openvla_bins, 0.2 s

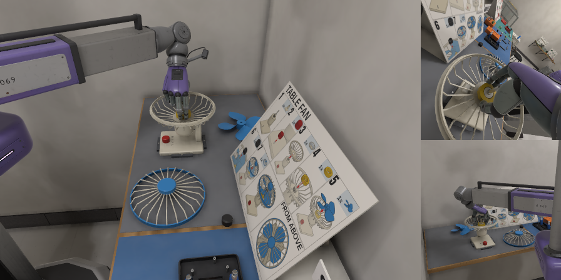R -85 -92 879, -1 79 61, 3 61 -79, 41, tips 16 19 122, 24 74 123, 7 75 123, -8 29 64, -17 31 56. Camera 596, 1 -79 -61

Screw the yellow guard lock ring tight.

128 129 128 128 97 104 114 128 126 128 128 129 128 128 130 128 128 127 130 128 128 128
